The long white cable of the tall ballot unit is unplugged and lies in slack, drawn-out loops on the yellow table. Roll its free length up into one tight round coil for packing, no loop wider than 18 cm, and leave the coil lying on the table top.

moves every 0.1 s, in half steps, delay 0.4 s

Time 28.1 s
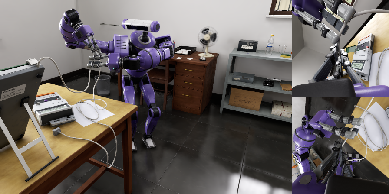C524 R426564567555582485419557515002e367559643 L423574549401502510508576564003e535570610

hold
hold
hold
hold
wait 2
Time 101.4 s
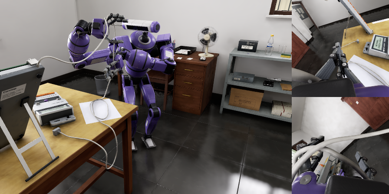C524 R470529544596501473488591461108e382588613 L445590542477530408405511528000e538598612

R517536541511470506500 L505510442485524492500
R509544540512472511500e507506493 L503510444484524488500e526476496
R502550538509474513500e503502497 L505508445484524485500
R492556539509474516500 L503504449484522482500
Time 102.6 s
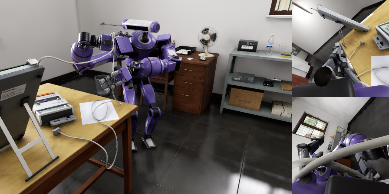C524 R474556568593520530487596475108e388597609 L447595508442516420433546558000e549589611

R434574513499494533500 L495486494486502475500
R430572511498498534500 L494486500486500475500
R427570508495500534500 L494484505487498477500
R425566502494502532500e463454543 L495482512489496478500
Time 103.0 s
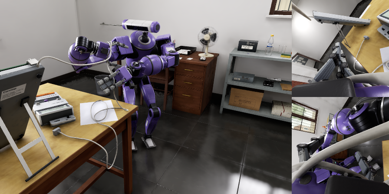C524 R463573573583538541471592475108e383595613 L447594503440517422447565554000e545580610

R424560498491506532500e458434553 L498482515490494480500
R421556495488510532500e463436554 L499478523491492481500
R421552489487514530500e469450549 L500478527493490483500
R422546484485518529500e475466544 L498474531491488484500e503482503
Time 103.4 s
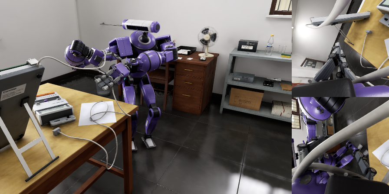C524 R450587575573554542453584473108e377592619 L445591503443519420459578548000e542573610

R423542480486520526500e479498537 L501478534495488486500e496462504
R426532474483522523500e483526529 L503470537495486488500
R428528473482524519500e484550527 L506472543496484490500
R432518469478524514500 L501476552499486493500e497484503
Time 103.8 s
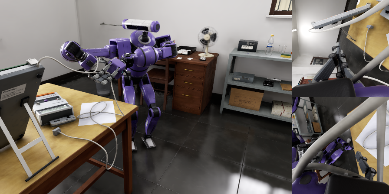C524 R431601574558573535434568468107e370580629 L443586509452520414469587538000e541567610

R437512468478526511500 L501474555499484496500e494486502
R444504464477526510500 L504478555500482500500e483478505
R450496462477526507500 L499476559501480501500
R457486461476524503500 L502474562501480504500
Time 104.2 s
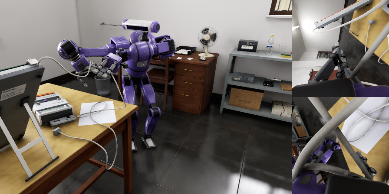C524 R416608569546586520420550468107e367581635 L441581519466520408474592530000e538560611

R463480461475524498500 L503482564501480507500
R473470457473524494500 L502484565501478510500
R481464458475522493500 L503486564502478511500e465484509
R490454458475522490500 L500488564503480513500
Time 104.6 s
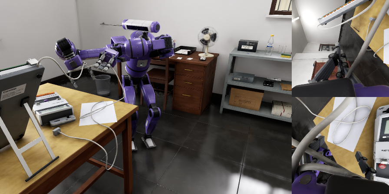C524 R405609563540592501412539473107e365586638 L440577530478519404472593525000e533556613

R497448457474520488500 L500490561503480516500
R507442459474518486500 L501498558503478519500e464492511
R514438461476516481500 L502500554502480520500e467490511
R522432465476514479500 L503502548503480521500e474502507
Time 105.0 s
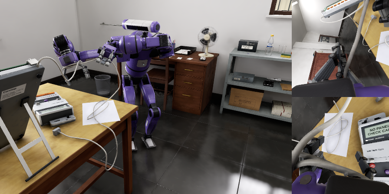C524 R399604554538590478408534481108e364590640 L440573544494519402463591519000e526553614

R530428465477512477500 L503506543503482524500e473508505
R537426467479508476500 L503508537503484524500e479512503
R544424472480506475500 L502510533504486526500
R550422475483504472500 L504512526503486527500
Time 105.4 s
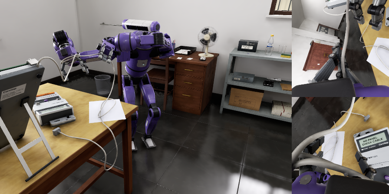C524 R399591545541579455409540487107e365592640 L440571558509520403447584513000e519551616

R557422477485502471500 L504516520501488528500
R563422481485500471500 L505518512501492528500
R567422486485496471500 L504520504502494530500
R571424490489492470500 L504520496502496530500
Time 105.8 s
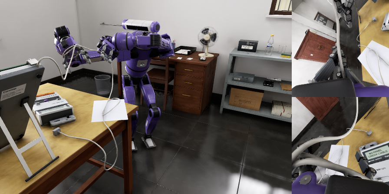C524 R407575538550563441416552486107e366592637 L441573566517526405431572507000e514554617

R573426495491490468500 L502522490501498528500
R577430499492488470500 L504522483501502526500
R578434503493486471500 L504522478501504526500
R579440508495484473500 L506522471500506527500e542528487
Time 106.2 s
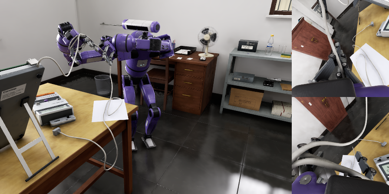C524 R421558534561545435429567479107e368590633 L442577569518531407416555502000e514561615

R577446512497482473500 L504524465499510523500
R576450516500478476500e516482475 L504524459499512520500
R574456517501476477500e517484474 L504524454497514518500
R571464523504476478500 L504524451496518517500
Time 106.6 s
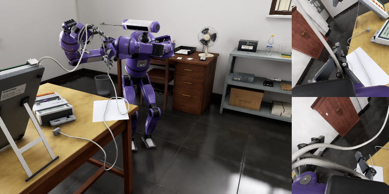C524 R437544534574526438446579469107e371587628 L442581565511536407407536503000e519568613

R569472527505474482500 L505522445495520515500e556548494
R563482529507472486500 L505520442494522511500
R556490530508472488500 L506518441494522508500
R538498522506480492500 L505510458494516505500
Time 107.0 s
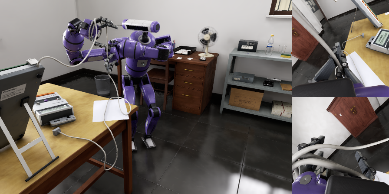C524 R454533537586511450466586461107e374584623 L443585556498536407402519510000e528574611

R515500511 L503504482496508501500
R501498504500496500500
R499498501500498500500
hold
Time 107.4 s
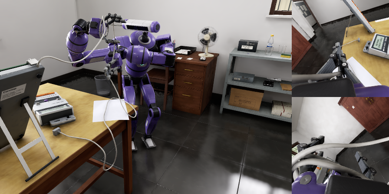C524 R466529542594503466483590460107e380586616 L444590546482532407403512522000e539583610

R500502500
hold
hold
hold
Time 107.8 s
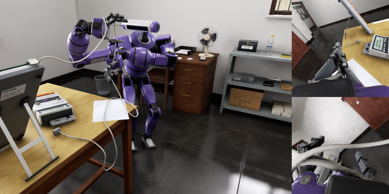C524 R470529545596501473488591461107e382587614 L445590542477530407404511527000e542584610

hold
hold
hold
hold
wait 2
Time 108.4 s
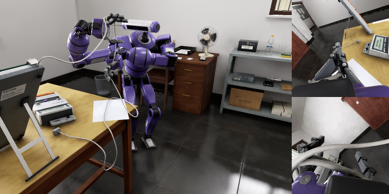C524 R470529545596501473488591461107e382588614 L445591542477530407404511527000e542584610

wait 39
R519504515504488499500 L503506473496510501500
R536510532507476496500 L506512447493520501500e538510501
R539518535509470498500 L511516434490524498500e542508503
R530526537510470502500 L507512438488526495500e537506502
R520532541510470505500 L504510441488526492500e530502503
R514538541509470508500 L506510441485524489500e520496501
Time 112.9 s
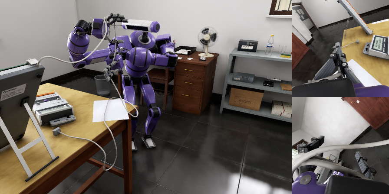C524 R471529546597501476490592462107e383588613 L445591540474529408405511530000e543585610

R508546539509472510500 L508508442484524488500e514492501
R499554538510474515500 L505508445484522485500
R491556538510474518500 L503504449484520482500
R482560537509476519500 L503504455483520481500
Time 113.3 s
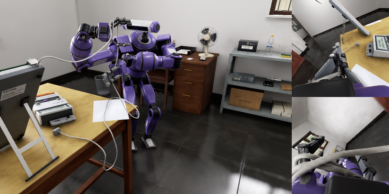C524 R478535554600502498497594467107e388593608 L446594526459523412412517545000e550586610

R475566535509478522500 L504500456481518479500
R470570535508480525500 L504502459483516478500
R461572532505482527500e478490520 L501496465484514476500
R453574528505486530500 L502494469484510476500
